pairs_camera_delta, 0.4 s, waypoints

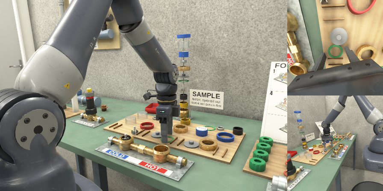R 85 144 746, 4 97 22, 35 -22 91, 64. Base. Camera 340, -4 -97 -23

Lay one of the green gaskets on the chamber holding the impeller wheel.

position x=+0 y=+7 z=+2 rotation rx=+0.1 ry=+0.0 rz=+0.0
